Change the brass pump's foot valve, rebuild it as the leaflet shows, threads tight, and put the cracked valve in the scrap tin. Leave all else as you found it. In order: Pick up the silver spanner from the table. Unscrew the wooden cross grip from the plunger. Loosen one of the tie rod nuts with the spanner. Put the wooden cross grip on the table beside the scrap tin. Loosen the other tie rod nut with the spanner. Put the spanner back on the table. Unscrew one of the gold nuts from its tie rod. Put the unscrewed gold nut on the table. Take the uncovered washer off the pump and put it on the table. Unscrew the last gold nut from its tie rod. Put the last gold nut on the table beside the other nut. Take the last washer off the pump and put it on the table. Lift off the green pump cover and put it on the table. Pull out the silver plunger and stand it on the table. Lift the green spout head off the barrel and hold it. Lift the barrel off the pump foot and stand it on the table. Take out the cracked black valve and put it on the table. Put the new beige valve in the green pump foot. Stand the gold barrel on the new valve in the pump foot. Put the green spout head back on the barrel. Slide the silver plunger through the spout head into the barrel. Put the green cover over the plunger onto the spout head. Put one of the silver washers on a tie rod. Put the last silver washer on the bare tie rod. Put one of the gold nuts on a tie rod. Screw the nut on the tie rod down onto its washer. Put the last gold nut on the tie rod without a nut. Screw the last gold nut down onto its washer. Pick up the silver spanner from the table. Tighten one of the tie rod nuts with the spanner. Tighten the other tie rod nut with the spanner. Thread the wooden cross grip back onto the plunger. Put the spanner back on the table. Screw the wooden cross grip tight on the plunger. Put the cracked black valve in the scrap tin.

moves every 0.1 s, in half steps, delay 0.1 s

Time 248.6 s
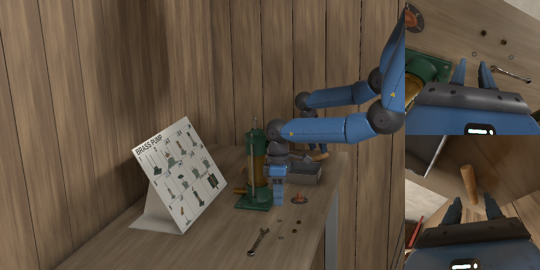C516 R609667744529594519444500583051e651586685 L550668617499600501480500402031e616590576

L501526497500500500500
L502512499
hold
hold
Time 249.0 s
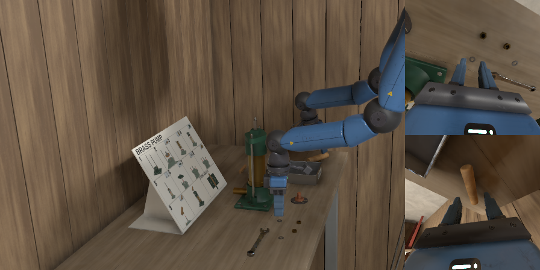C516 R609667744529594519444500583051e651586685 L550675617500600500480500402031e614589577

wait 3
L500500500
L499500503
L499500503
L500500500
hold
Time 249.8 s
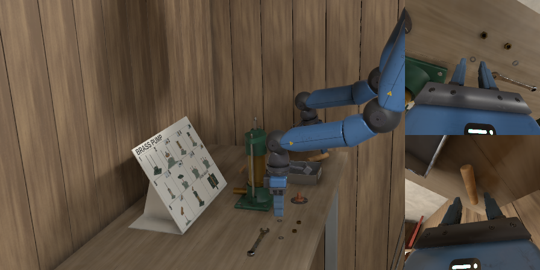C516 R609667744529594519444500583051e651586685 L550675617500600500480500402031e614589577

hold
L502506499
L502514499497498499500
L502524499
L500528500500500500500
